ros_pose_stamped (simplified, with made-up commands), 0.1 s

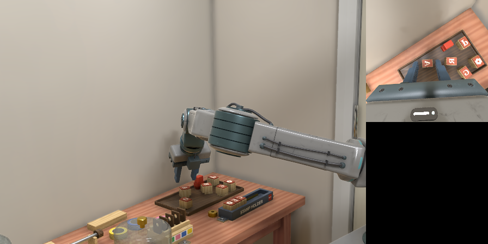R 722 65 71, 45 -18 -87, -37 -93 0, 41. Camera -575 1154 686, 74 -62 -25, -65 -76 -3
pose: {position: {x: 0.7223, y: 0.0653, z: 0.0709}, orientation: {x: 0.951, y: -0.180, z: 0.246, w: 0.046}}
gripper: {position: 0.0407}

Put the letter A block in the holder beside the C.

pose: {position: {x: 0.7243, y: 0.0652, z: 0.0637}, orientation: {x: 0.951, y: -0.179, z: 0.246, w: 0.046}}
